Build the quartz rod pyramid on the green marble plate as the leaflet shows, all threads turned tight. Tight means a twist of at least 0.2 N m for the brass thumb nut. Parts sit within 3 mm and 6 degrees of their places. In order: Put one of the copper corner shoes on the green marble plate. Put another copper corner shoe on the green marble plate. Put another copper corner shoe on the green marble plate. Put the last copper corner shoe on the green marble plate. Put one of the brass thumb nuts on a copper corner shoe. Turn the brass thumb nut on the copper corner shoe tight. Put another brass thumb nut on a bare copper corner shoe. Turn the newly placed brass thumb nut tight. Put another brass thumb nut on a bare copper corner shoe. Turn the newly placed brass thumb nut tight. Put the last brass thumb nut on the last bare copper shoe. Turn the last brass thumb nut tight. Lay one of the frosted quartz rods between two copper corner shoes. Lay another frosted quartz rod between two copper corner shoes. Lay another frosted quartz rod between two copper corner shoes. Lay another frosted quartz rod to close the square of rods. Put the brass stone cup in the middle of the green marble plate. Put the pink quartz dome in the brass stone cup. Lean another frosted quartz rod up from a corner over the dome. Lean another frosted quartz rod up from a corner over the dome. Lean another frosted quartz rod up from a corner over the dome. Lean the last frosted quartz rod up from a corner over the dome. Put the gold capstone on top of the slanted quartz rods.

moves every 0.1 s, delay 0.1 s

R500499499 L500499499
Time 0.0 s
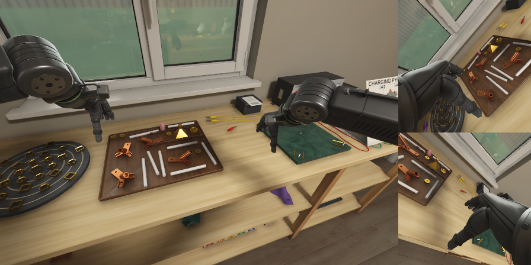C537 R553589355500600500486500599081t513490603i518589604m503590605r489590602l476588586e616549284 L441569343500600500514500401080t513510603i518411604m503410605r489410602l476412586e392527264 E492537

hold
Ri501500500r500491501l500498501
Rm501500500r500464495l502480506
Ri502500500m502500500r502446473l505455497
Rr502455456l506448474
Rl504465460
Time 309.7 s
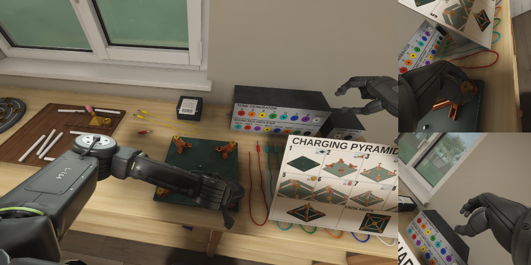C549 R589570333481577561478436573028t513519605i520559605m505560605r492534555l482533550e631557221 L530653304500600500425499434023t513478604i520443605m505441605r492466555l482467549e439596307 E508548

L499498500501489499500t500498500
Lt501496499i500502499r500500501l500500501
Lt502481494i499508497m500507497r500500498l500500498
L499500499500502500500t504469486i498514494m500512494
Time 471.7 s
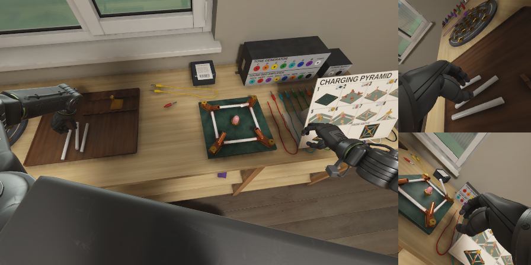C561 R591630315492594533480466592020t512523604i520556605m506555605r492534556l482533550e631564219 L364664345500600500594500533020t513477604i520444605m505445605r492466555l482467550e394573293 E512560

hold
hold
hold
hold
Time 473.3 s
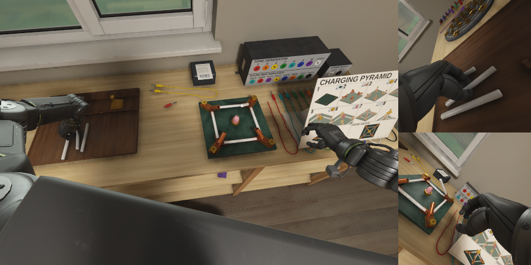C561 R591631315492594533480466592020t512523604i520556605m506555605r492534556l482533550e630565220 L365674343500600500595500532009t513473605i520451606m505450605r492466555l482467550e397580295 E512560

Lt500496499i500503499m500501500
L500501499t501492497i499505498m500502498r500500499l501500498
L501496499t501490497r500500497
L500491499
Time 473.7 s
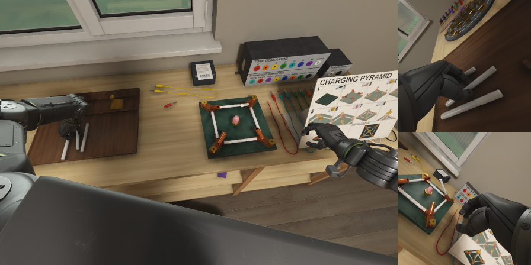C561 R591631315492594533480466592020t512523604i520556605m506555605r492534556l482533550e630565220 L365674343500600500595500532008t513472604i520452606m505451605r492466555l482467549e398580295 E512560

L500484499m500503499l501500498
L500479499t501492498r500500498l500500498
L501482499
hold
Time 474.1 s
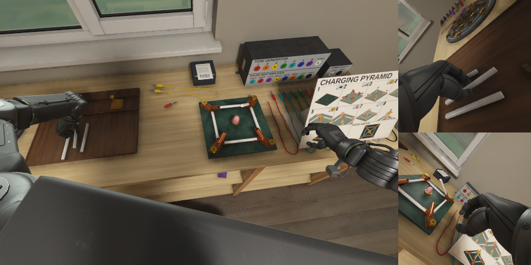C561 R591630315492594533480466592020t512523604i520556605m506555605r492534556l482533550e631564219 L365670343500600500595500532008t513472604i521452606m505451605r492466552l483467547e396577294 E512560

Lr500500498l500500498
hold
hold
hold
L505495501501502499500r499499499l500499499
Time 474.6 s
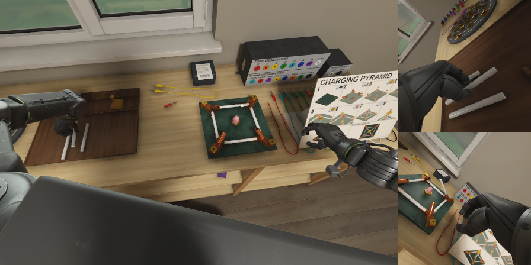C561 R591630315492594533480466592020t512523604i520556605m506555605r492534556l482533550e631564219 L365668343500600500595500532008t512472604i521452606m505451605r492467550l482467545e394575293 E512560

L512491503502504499500
L524487506505510499500
L537486509507517499500
L551484512510524499500t502492498m500504498r500499499l500499500
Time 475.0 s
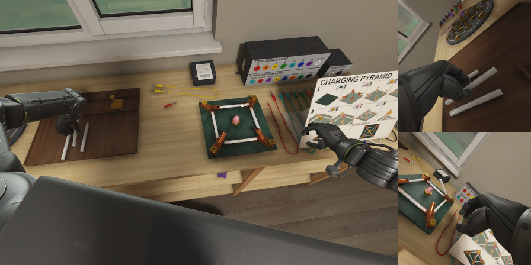C561 R591630315492594533480466592020t512523604i520556605m506555605r492534556l482533550e631564219 L368666344500600501596499528008t513472604i521452606m505451605r491466549l482466544e393574292 E512560

L562484514512530499500e489485490
L570484515514533499500e492488493
L573485514515534500500e496492497
L575487513515534501500
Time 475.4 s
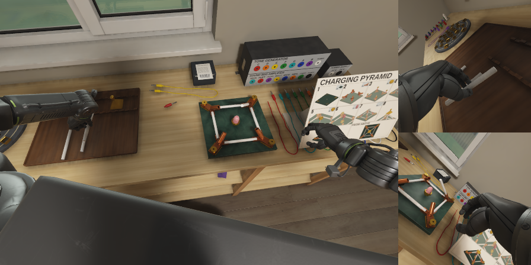C561 R591630315492594533480466592020t512523604i520556605m506555605r492534556l482533550e631564219 L388661350503599514600498495008t513472605i521452606m506451605r491465548l482465544e389568289 E512560

L575488511516534502500
L576488510516534504500
L576488509517534505500
L577489508517534507500e514511515
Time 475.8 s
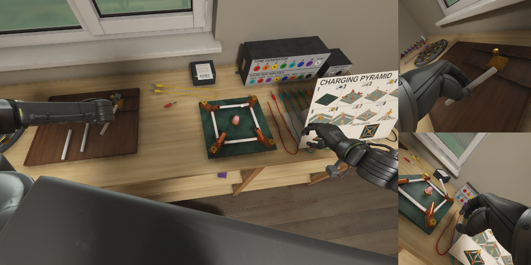C561 R591631315492594533480466592020t512523604i520556605m506555605r492534556l482533550e631565219 L408658354507596526593503464008t513472605i521452606m506451605r491465548l482465544e389569289 E512560

L576489507518533508500e517512518
L577489505518532509500
L577490504518532510500
L577490503518531511500e525525516
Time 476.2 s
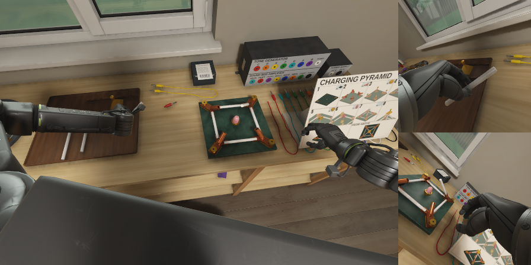C561 R591631315492594533480466592020t512523604i520556605m506555605r492534556l482533550e630565219 L432654357511591540574519436008t513472605i521452606m506451605r491465548l482465544e394573294 E512560

L577490502519531512500e525531511
L576491500519530513500e525537505
L576492499520529514500e526540502
L576492498520528515500e528542499
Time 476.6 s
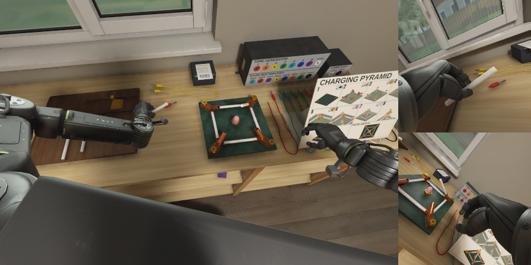C561 R591631315492594533480466592020t512523604i520556605m506555605r492534556l482533550e630565219 L456651358515584553546541421008t513472605i521452606m506451605r491465548l482465544e401581298 E512560

L576492498520527517500e530542497
L575492496520526518500e532541495
L575492495521525519500e534539494
L574493494521524520500
